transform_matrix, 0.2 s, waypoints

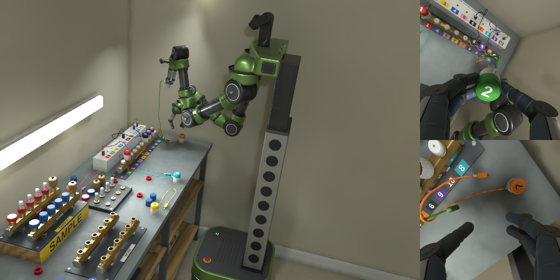R 502 -198 143, 0 0 -100, -64 -77 0, 49, tips 0 -34 145, 12 32 147, -12 33 147. L 546 -99 459, 28 -19 -94, 38 -88 30, 27, tips 0 21 144, 12 -23 146, -12 -23 146. Base. Camera -162 2007 1119, 18 -89 -41, -96 -24 10
right matrix: 0.770 -0.638 0.001 0.502 -0.638 -0.770 0.000 -0.198 0.001 -0.001 -1.000 0.143; gripper: 0.049; thumb: 0.000 -0.034 0.145; index: 0.012 0.032 0.147; middle: -0.012 0.033 0.147
left matrix: 0.881 0.380 0.282 0.546 0.440 -0.877 -0.195 -0.099 0.173 0.296 -0.939 0.459; gripper: 0.027; thumb: 0.000 0.021 0.144; index: 0.012 -0.023 0.146; middle: -0.012 -0.023 0.146
base: 0.000 0.000 0.000

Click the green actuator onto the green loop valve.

right gripper: 0.050; index: 0.012 0.033 0.147
left matrix: 0.867 0.355 0.350 0.546 0.451 -0.858 -0.247 -0.101 0.212 0.372 -0.904 0.488; gripper: 0.012; thumb: 0.000 -0.013 0.126; index: 0.012 0.010 0.130; middle: -0.012 0.010 0.130
